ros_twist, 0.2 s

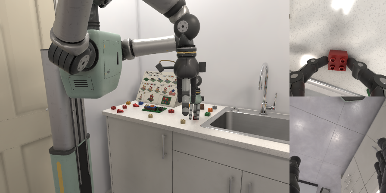R 462 -232 293, 0 0 -100, 0 100 0, 126, tips 0 -75 145, 23 74 147, 0 74 147, -23 74 147. L 510 491 25, 0 -4 -100, 11 99 -3, 29, tips 0 24 145, 23 -101 131, 0 -23 147, -23 -102 129. Base. Camera 476 -904 468, -21 95 -22, 98 21 -3

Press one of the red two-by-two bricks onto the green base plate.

right_twist: {linear: {x: 0.000, y: 0.000, z: 0.000}, angular: {x: 0.00, y: 0.00, z: 0.00}}
right_gripper: {position: 0.126}
right_thumb: {thumb_x: 0.000, thumb_y: 0.000, thumb_z: 0.000}
right_index: {index_x: 0.000, index_y: 0.000, index_z: 0.000}
right_middle: {middle_x: 0.000, middle_y: 0.000, middle_z: 0.000}
right_ring: {ring_x: 0.000, ring_y: 0.000, ring_z: 0.000}
left_twist: {linear: {x: -0.023, y: 0.016, z: 0.029}, angular: {x: 0.00, y: 0.00, z: 0.11}}
left_gripper: {position: 0.010}
left_thumb: {thumb_x: 0.000, thumb_y: -0.096, thumb_z: -0.044}
left_index: {index_x: 0.000, index_y: 0.031, index_z: 0.024}
left_middle: {middle_x: 0.000, middle_y: 0.138, middle_z: -0.079}
left_ring: {ring_x: 0.000, ring_y: 0.022, ring_z: 0.020}
cmd_vel: {linear: {x: 0.000, y: 0.000}, angular: {z: 0.00}}
